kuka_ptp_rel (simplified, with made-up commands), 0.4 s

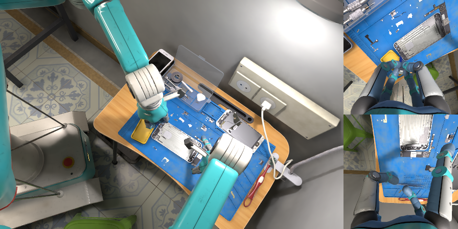R joints 104 59 -77 76 94 -85 48, 640 -271 81, 0 0 -100, 99 -14 0, 16, tips 0 -15 111, 93 0 111, 0 14 111, -95 0 110. L joints 124 19 -89 73 -81 74 40, 534 -84 92, 8 -6 -99, 76 -64 10, 3, tips 0 8 122, 8 0 123, 0 -8 123, -9 0 124. Torso joints 43. Base. Camera 474 -329 785, 15 33 -93, 95 -30 5

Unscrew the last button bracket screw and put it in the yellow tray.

R: PTP_REL {A1 -0.07, A2 -0.04, A3 -0.02, A4 -0.05, A5 -0.01, A6 0.05, A7 -0.03}
R: GRIP(15.8)
L: PTP_REL {A1 2.32, A2 -0.45, A3 -3.59, A4 -0.50, A5 2.84, A6 -3.04, A7 50.33}
L: GRIP(0.0)
L: SET_index({index_x 0.0, index_y 0.0, index_z -1.0})
L: SET_ring({ring_x 0.0, ring_y 0.0, ring_z -0.9})
